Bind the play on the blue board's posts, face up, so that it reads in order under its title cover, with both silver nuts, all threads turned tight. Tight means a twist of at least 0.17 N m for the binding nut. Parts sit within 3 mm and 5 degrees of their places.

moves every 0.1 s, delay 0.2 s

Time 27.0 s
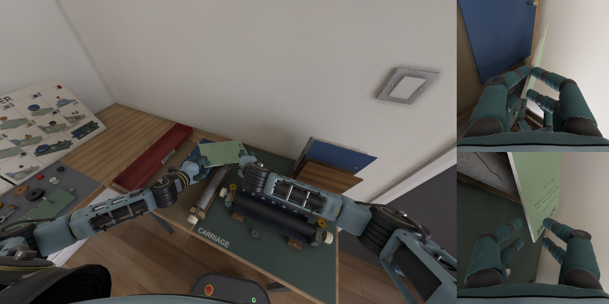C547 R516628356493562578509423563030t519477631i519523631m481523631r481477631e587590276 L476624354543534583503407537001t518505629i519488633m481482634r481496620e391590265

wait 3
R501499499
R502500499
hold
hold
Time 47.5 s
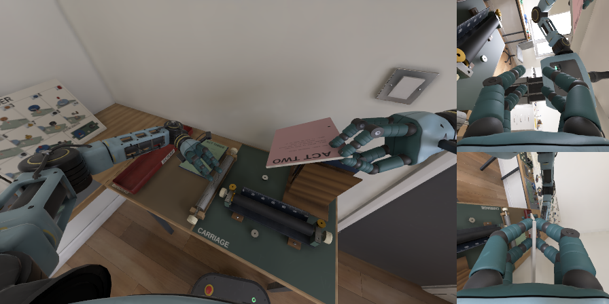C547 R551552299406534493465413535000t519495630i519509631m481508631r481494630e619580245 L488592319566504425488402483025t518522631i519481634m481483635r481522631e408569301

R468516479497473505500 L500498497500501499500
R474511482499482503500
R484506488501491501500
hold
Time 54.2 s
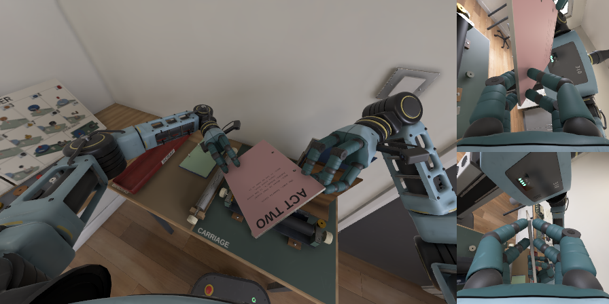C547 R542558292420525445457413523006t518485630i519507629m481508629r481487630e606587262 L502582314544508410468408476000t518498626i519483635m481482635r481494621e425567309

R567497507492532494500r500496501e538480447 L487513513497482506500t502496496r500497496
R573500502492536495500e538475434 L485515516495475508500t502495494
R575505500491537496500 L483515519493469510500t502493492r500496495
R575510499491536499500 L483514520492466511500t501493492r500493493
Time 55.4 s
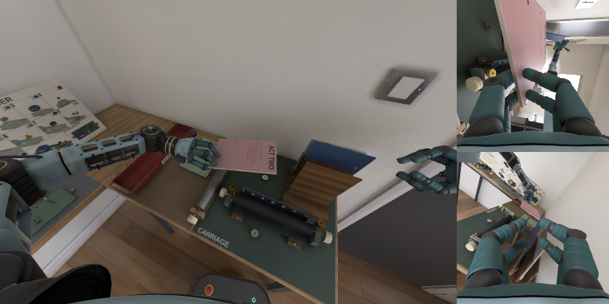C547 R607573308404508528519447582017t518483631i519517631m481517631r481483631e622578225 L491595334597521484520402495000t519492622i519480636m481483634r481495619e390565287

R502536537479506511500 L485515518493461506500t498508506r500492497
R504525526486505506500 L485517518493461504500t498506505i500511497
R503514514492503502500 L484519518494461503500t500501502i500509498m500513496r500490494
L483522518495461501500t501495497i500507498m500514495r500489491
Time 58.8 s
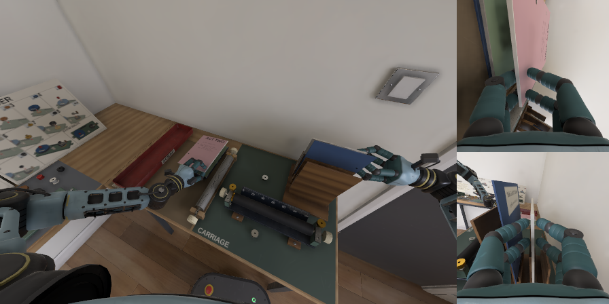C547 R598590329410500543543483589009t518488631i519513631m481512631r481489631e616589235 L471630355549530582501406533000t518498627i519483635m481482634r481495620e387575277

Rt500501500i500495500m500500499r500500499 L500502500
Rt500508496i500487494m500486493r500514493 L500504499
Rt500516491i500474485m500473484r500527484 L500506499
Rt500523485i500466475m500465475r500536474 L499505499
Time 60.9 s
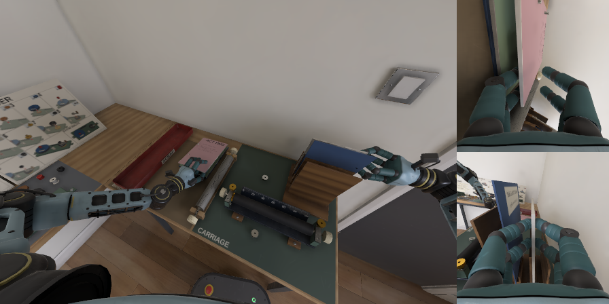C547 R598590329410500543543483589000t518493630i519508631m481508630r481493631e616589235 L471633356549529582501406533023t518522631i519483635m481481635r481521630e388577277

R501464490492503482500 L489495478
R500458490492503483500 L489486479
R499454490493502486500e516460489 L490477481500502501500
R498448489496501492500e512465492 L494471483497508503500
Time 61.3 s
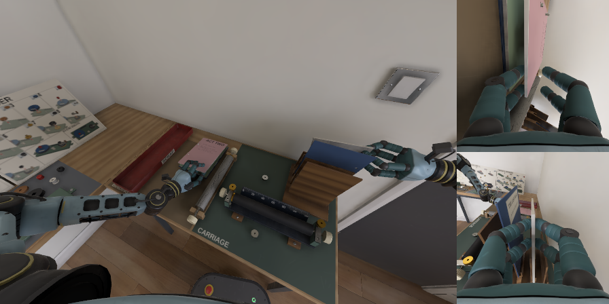C547 R599582327412516546543483589000t518493630i519508631m481508630r481493631e621581230 L468632350549529582501406533023t518522631i519483635m481481635r481521630e385574274

R497444489e509470495 L499471484494515505500
R496444489 L504474485492522505500r500501501
R495447490 L508477486490526504500t500501500
R495452492e502489503 L510479487491528502500
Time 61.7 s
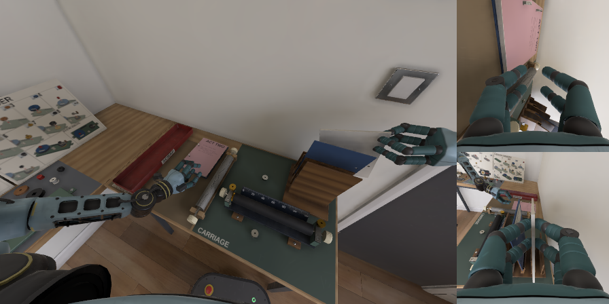C547 R599566324417531546542483589000t518493630i519508631m481508630r481493630e626568227 L466624344554534577507407536023t518522631i519483635m481482635r481521630e380566269

R495459493e501494506 L511479488493527500500
R495464494 L511482490495526498500e500489507
R495467494t500520488i500467475 L510485491495525498500e503493511
R493468494504498499500 L511485491496529496500t501500500e505497516
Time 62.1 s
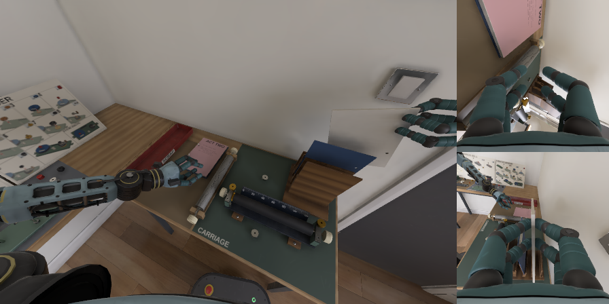C547 R597548321417531546542483589000t518493630i519508631m481508630r481493631e627563228 L470617339573543554522411540023t518522631i519483635m481482635r481522631e378558266

R489469493508496498500 L512484489498534493500
R481475492517493495500 L513483489501538490500
R473482491525491491500 L514482489503539487500
R467491490531489487500 L514481489506539485500
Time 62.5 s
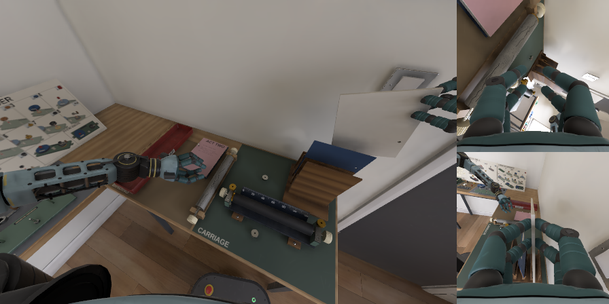C547 R595537319416530545540479589000t518493630i519507630m481508630r481493631e628560230 L475612335588541524532412535023t519522631i519483635m481482635r481522631e379556271

R464498489533489484500 L513482488508538483500
R462504487533487482500 L512482487510537482500
R460509485531485480500 L512482487511537482500e536511540
R457513483528480480500 L513480486512536482500
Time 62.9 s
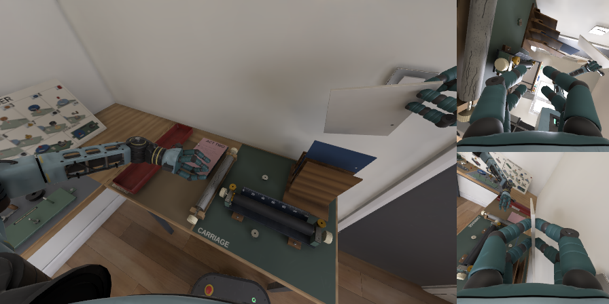C547 R585533316415527545525446580000t518493630i519507630m481508630r481493631e627565231 L480605330595526482529405515023t519522631i519483635m481482635r481522631e386560283

R455517482524476480500 L514479484512536482500
R454521480518470483500 L514477482512534482500
R454524478511465487500 L514476480511531482500
R456526477504462493500 L513477481508525485500
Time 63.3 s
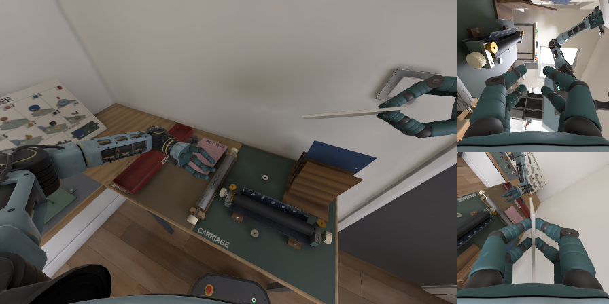C547 R570538311413533536493419558000t518493630i519508630m481508630r481493631e625571235 L484598325583512445509401492023t519522631i519483635m481482635r481522631e399564296

R459527477499460499500 L512480483505518488500
R462528477495460504500 L508486489503511493500
R464528477493461507500e476520536
R464528476493463509500e476521529
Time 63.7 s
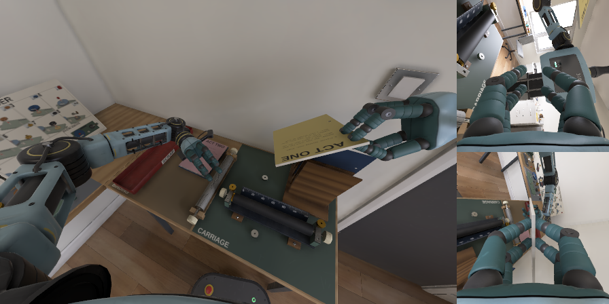C547 R554547303409541501463416541000t518493630i519508630m481508630r481493631e621575247 L488590318562506422486403482023t519522631i519483635m481482635r481522631e409566303

R465527476494467510500
R468522479497474509500
R474516483500483506500
R483509489501491503500
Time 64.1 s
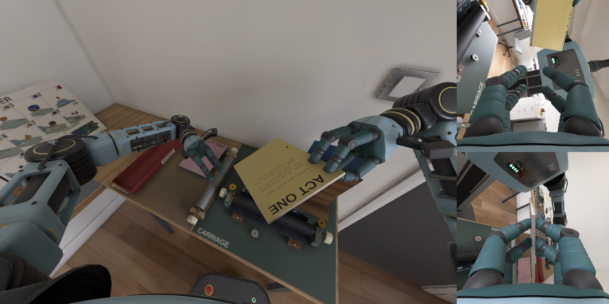C547 R542556294415530457456415528000t518493630i519508630m481508630r481493631e612582258 L489588317559505419482403481023t519522631i519483635m481482635r481522631e411565303

hold
hold
hold
hold
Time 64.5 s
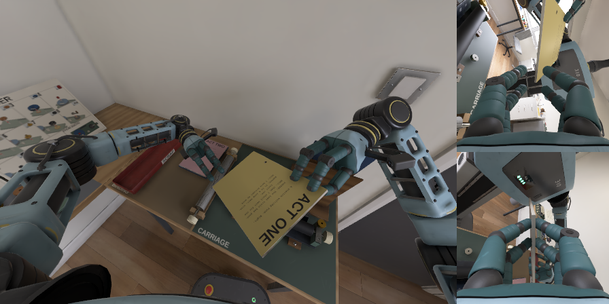C547 R535560289421525444456413522000t518493630i519508630m481508630r481493631e607586261 L489588317559505419482403481023t519522631i519483635m481482635r481522631e411565303

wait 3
R501500499
hold
R500500499500500501500
hold
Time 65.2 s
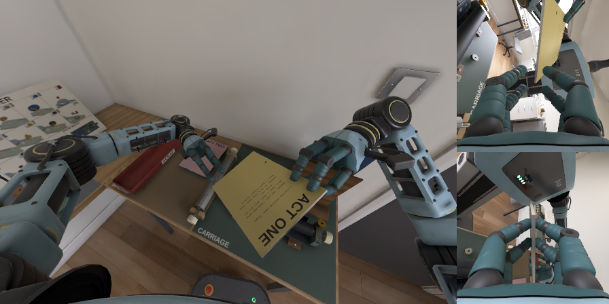C547 R536561289421526444456413522000t518493630i519508630m481508630r481493631e607586261 L489588317559505419482403481023t519522631i519483635m481482635r481522631e411565303

hold
L503499492501499498500t500501500i500494496m500495496r500501500e497497499
Rt500520489i500467474 L507498486502498496500
R500499498 L511495479502497495500
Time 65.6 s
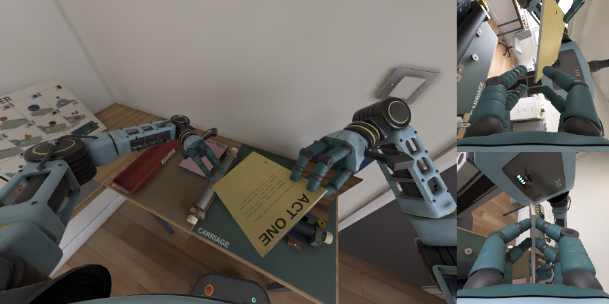C547 R536561289421525444457413522000t518493630i519508630m481508630r481493631e607587261 L489588317559505419482403481023t519522631i519483635m481482635r481522631e411565303

L512492476m500498499
L512489475501499498500
L512487475
L511486478
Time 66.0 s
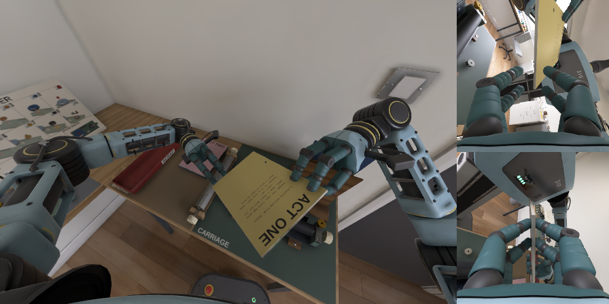C547 R536560289421525444457413522000t518493630i519508630m481508630r481493631e607587261 L493587311561504421478405479030t519523631i519478632m481477631r481523631e407565302

L508487481
L505491488
hold
hold
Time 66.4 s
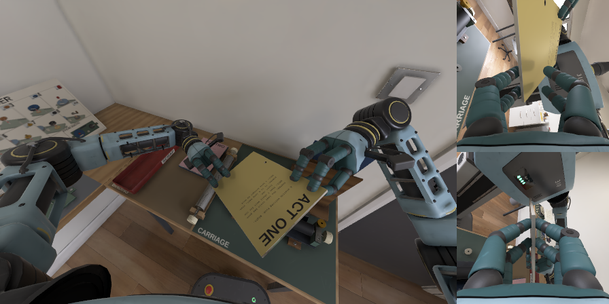C547 R536561289421525444457413522000t518493630i519508630m481508630r481493631e607587261 L497583304561504421478405478030t519523631i519477631m481477631r481523631e405563300

hold
Lt500492500i500508500m500508500r500492500
Lt500484498i500506501m500506501r500486496
Lt500482496i500507501m500506501r500486496
Lt500482494i500508500m500507500r500486495
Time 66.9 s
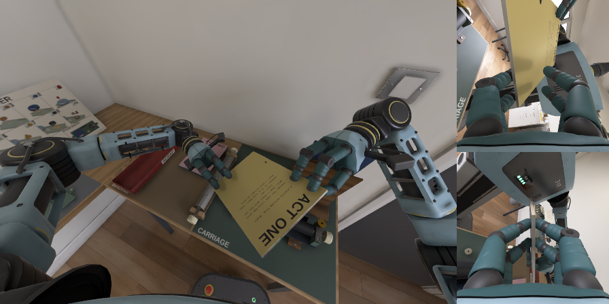C547 R536561289421525444457413522000t518493630i519508630m481508630r481493631e607587261 L497582303561504421478405478028t519522631i519478631m481478631r481522631e404563300

Lt500485494i500509499m500508499r500487494
Li500509499m500508499r500487494
Lt499487495i500510498m500509499r500488493
Lt499485493r500488493
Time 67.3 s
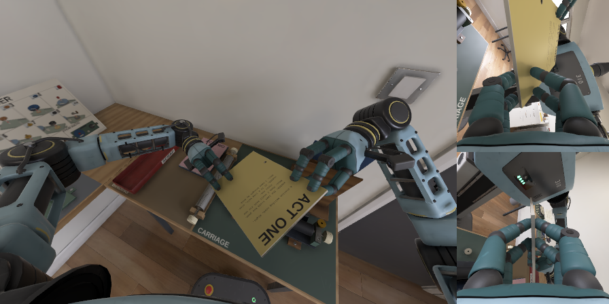C547 R536560289421525444457413522000t518493630i519507630m481508630r481493631e607587261 L497582303561504421478405478001t519502627i519485632m481486632r481506626e404563300

Lt499484491m500510497r500488492
Lt499482488m500511497r500489492
Lt500481486r500489492
Lt500480484r500489492
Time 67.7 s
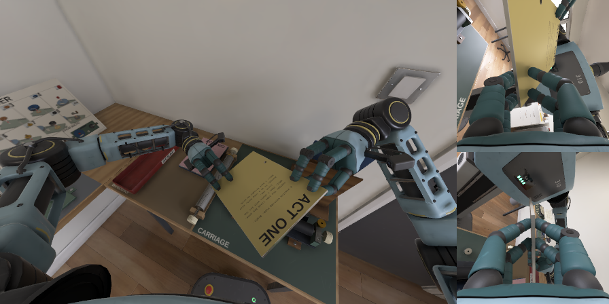C547 R536561289421525444457413522000t518493630i519507630m481508630r481493631e607587261 L497581303561503421477405479000t518499627i519484634m481484634r481498622e404563300

R500499499
Rt500515492i500473482m500474484r500526484
Rt500505498i500490496m500490496r500510496
Rt500499500i500501500m500501500r500499500 L499500499500499501500
Rt500497500i500503500m500503500r500497500
Rt500496500i500505500m500505500r500496500
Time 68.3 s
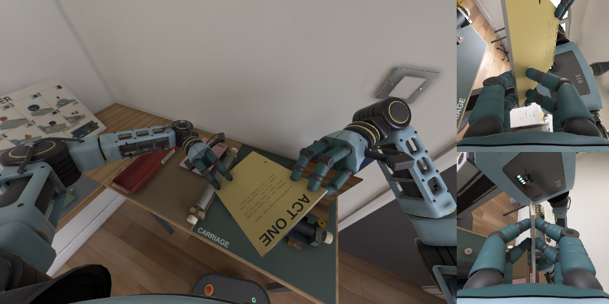C547 R536561289421525444457413522000t518492630i519507630m481508630r481493631e607587261 L497581302561503421477405479000t518496625i519482634m481482634r481495620e404564300

Rt500493500i500508500m500508500r500492499 L500500499
Rt500493500m500506500r500492499
Rt500494500m500504500r500493499
hold
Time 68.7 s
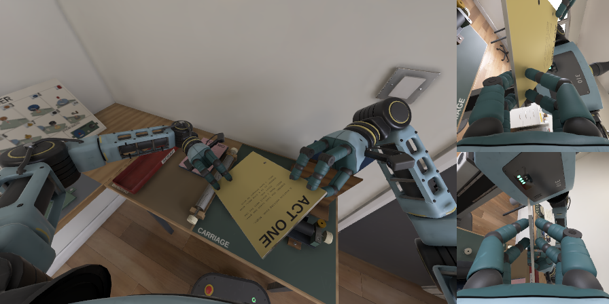C547 R536561289421525444457412522010t518486631i519512631m481513631r481487632e607587261 L497582302562502421476405479000t518495624i519482634m481482634r481495620e404564300

Ri500499500m500499500r500499500
R501499499t500506498i500494498m500493498r500508498
R507497504t500511497i500487495m500486495r500516495
R515495509t500516494i500481491m500480491r500522491
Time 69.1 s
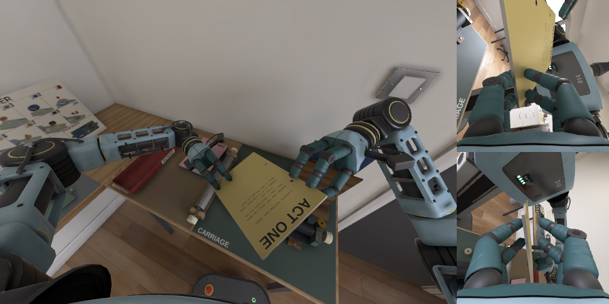C547 R536560289421525444457412522022t518479631i519517631m481516631r481480631e607587261 L497582302562503421477405479000t518494623i519481634m481482634r481494620e404564300

R523492514499502499500t500511496i500486494m500486493r500517493
R529491516498505498500t500505499i500495499m500494498r500509497 L499501499t500502502r500499499
R538489514497512494500t501502500i500501501m500498499r500505499 L495506506500496503500t500504503r500498499
R545491510496521490500t500494503i500514506m500513505r500491504 L493510513499491506500t501505504
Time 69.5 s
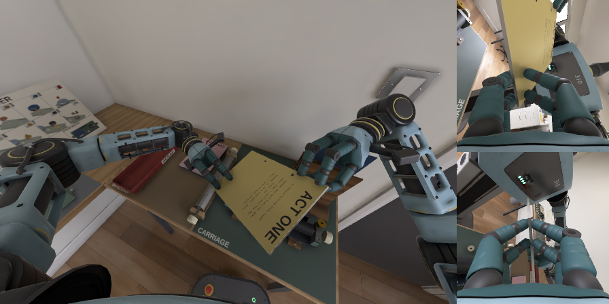C547 R540560292421525444457413522001t518488629i519505626m481506627r481489628e607585262 L498581303562502422476405479000t519494623i519480634m481481635r481493619e404564300

R551494504496529487500t500493503r500491503 L490515521497483509500t501503503r500494498
R555497499496534485500e539470441 L488519526495477512500t500499500r500492496
R558501495497535486500e536464430 L487520528494472514500t500495497
R557503494498535487500e527464427 L487519528493469515500
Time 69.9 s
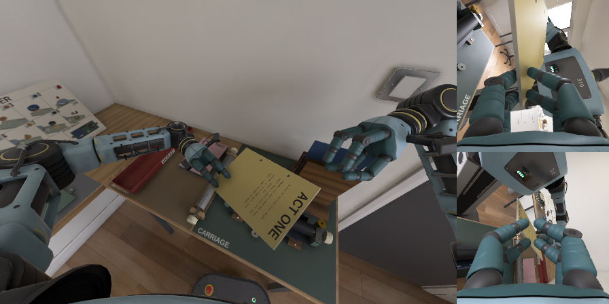C547 R554557297413531461455418536010t518485630i519512630m481512630r481487630e615579254 L496585307569505428484404479000t519499627i519483634m481483635r481495620e401564297

R556506494498533491500e512485439 L488517527493468515500
R557509494497532494500i500501500e498513455 L488516526493468514500
R560514497494532501500e488533469 L488515526493467513500
R564520500490531508500e485536476 L488515526493465513500
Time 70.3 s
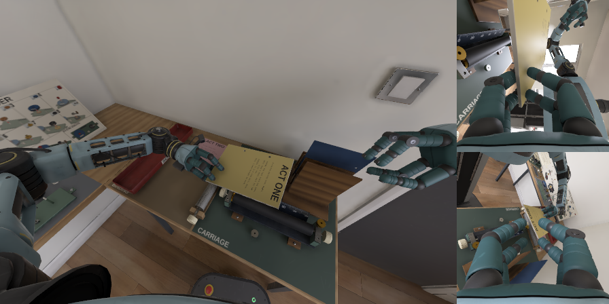C547 R575558297410544499463426556017t518483631i519516631m481516631r481483631e626569230 L492592318588514456508401485000t519498626i519483634m481482635r481494620e392562290

R559526505486527517500e486529483 L487515526493463512500
R548530511482521524500 L487516527494462510500
R533531518478514528500 L486517527495461508500
R519532525476508530500 L485517528495461506500
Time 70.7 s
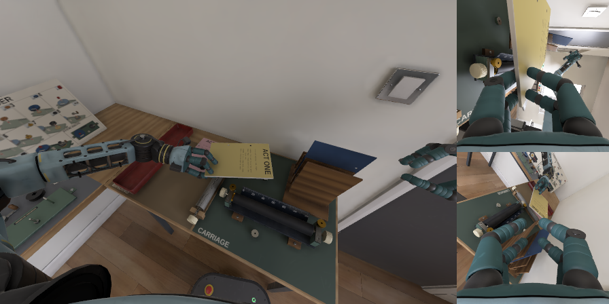C547 R596564298412539528492431572018t518483631i519517631m481516631r481483631e622580221 L488598328596527493527404502000t519498626i519483634m481482635r481494620e384558280

R508531530475504529500 L485518528496460503500
R500530532476502527500 L485519528497460501500
R499526530479501522500 L484523527498460500500
R502520525484502515500 L484525526499460498500
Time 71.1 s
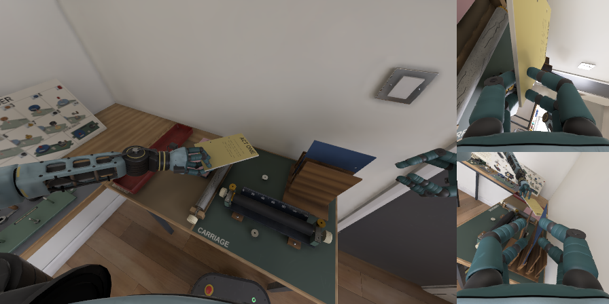C547 R605574306406516532522456587018t518483631i519517631m481517631r481483631e621582224 L483605340587535535529407522000t519498626i519483634m481482635r481494620e381557274

R504514517490502508500 L486529521499463497500
L490531515500468497500
L494531508501476498500
R499500500500501500500 L498528503501486499500
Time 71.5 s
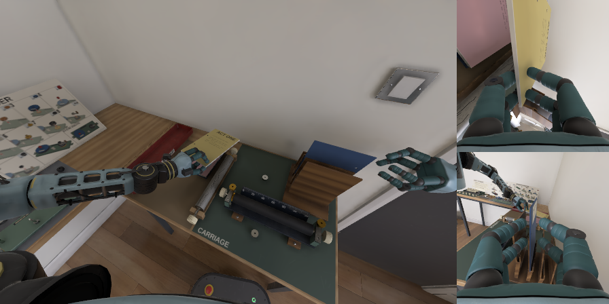C547 R606581315405503531530481593018t518483631i519517631m481517631r481483631e619584232 L477613350562536570514407535000t519498626i519483634m481482635r481494620e382563275

L500520500
R499499499 L500511499
L500504499
hold
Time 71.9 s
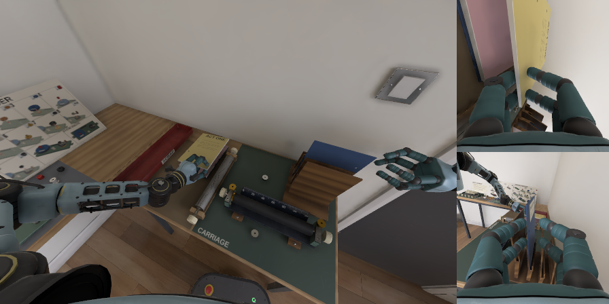C547 R606582316405502532531483593018t518483631i519517631m481517631r481483631e619585233 L475623353546534582504407537000t519498626i519483634m481482635r481494620e387571279

hold
hold
R495500498500502501500 L498501501501501499500
R490500497500504501500 L495503502502502497500
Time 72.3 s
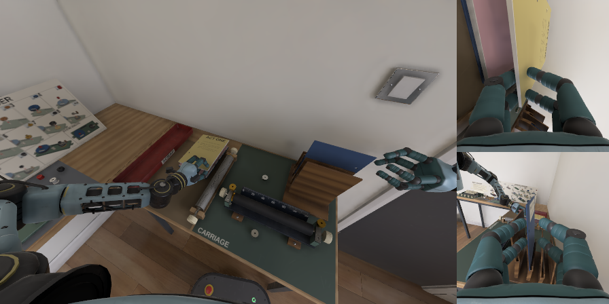C547 R606582316405502532531483593018t518483631i519517631m481517631r481483631e619585233 L475625353546534582504407537000t519498626i519483634m481482635r481494620e387571279

R483501496501507501500 L492505503503503496500
R479501495501509501500e489518476 L490507502503504496500
R476501498501508502500e488519480 L492508501502503497500
R477500501e489515488 L495509500501502498500
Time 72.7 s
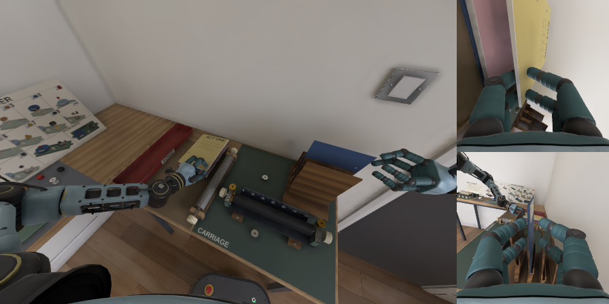C547 R603582316407501537537483591018t518483631i519517631m481517631r481483631e618586229 L473626354549531581502406535000t519498626i519483634m481482635r481494620e386572278

R479499505500502501500 L498507500501501499500
R483500506500501500500 L499503500
R489500504
hold
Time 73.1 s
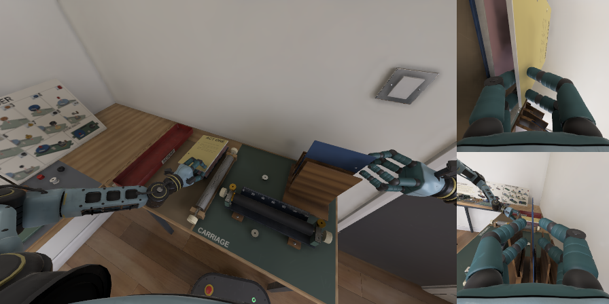C547 R595582317410500543542483589018t518483631i519517631m481517631r481483631e615591223 L472629354552529580501406534000t519498626i519483634m481482635r481494620e386573277

R498499499
hold
hold
hold
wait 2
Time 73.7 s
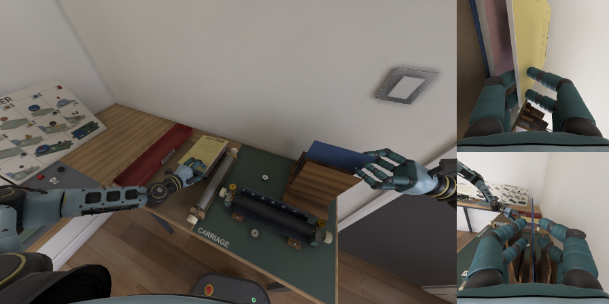C547 R593582318410500543543483589018t518483631i519517631m481517631r481483631e614592223 L472629354552529580501406533000t519498626i519483634m481482635r481494620e386573277

L500499500
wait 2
L499499499
hold
Rt500506500i500494500m500494500r500504500
L499500499
Rt500506500i500494500r500504500 L498501500
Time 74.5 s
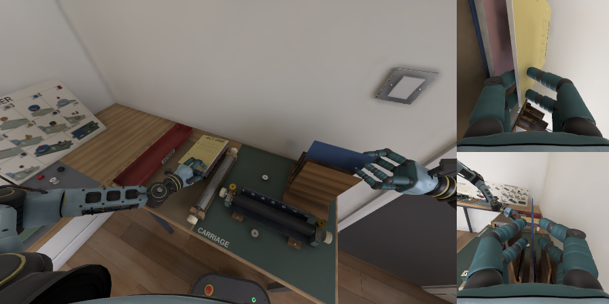C547 R593582318410500543543483589018t518483631i519517631m481516631r481483631e614592223 L472629354552529580501406533000t519498626i519483634m481482635r481494620e386573277

Rt500506500i500494500m500494500r500505501 L498503502
Rt500506500i500494500m500494500r500504501 L498503503
Rt500506500i500494500m500494500r500505500 L498503503
Rt500501500i500495500m500498500r500506500 L498503503
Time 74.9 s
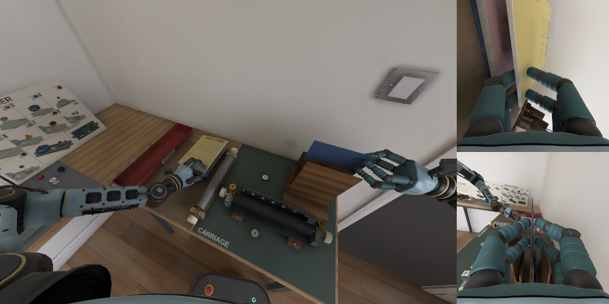C547 R593582318410500543543483589003t518491631i519510631m481510631r481488631e614592224 L472630355552529580501406533000t519498626i519483634m481482635r481494620e387573277

Rt500503499i500497499m500497499r500503499
Rt500512494i500484492m500484492r500515493 L499502500t499496497r500498498
Rt500521488i500472481m500471481r500527483 L500502499t499493495r500496497
Rt500526483i500464473m500464473r500533475 L500503498t499491494r500494496
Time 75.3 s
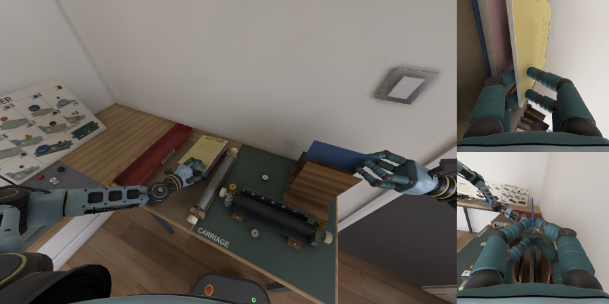C547 R593582318410500543543483589000t518492632i519508632m481508632r481492632e614592223 L471631356552529580501406533000t519498626i519483634m481482635r481494620e387574278

Rm500465474r500532476 Lt499489492r500492495
Rt500524485i500466474 Lt500487491r500491494
Rr500531477 Lt500486491r500491494
hold
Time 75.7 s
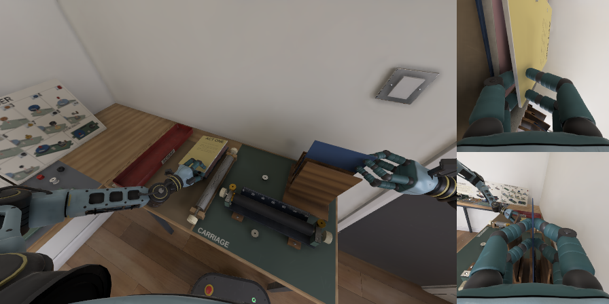C547 R593582318410500543543483589000t518494631i519506631m481506631r481494630e614592223 L471632356552529580501406533000t518496624i519482634m481482635r481494619e387574278

hold
Lt500516508i500501500m500501500r500512507
Lt500517506
Lt500518506i500501500m500501500r500512507
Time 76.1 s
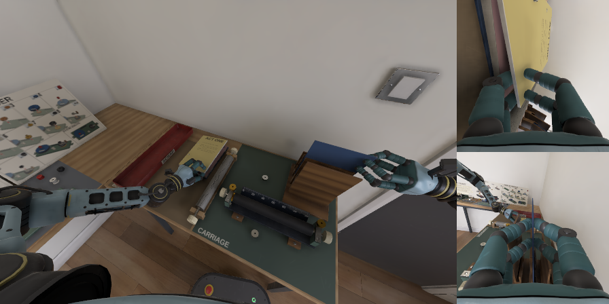C547 R593582318410500543543483589000t518494631i519506631m481506631r481494630e615592223 L471632356552529580501406533000t518494624i519481635m481481635r481493619e387574278

Lt500516503r500513506
Lt500516502r500513506
Lt500512501r500512504
Lt500506500r500511502
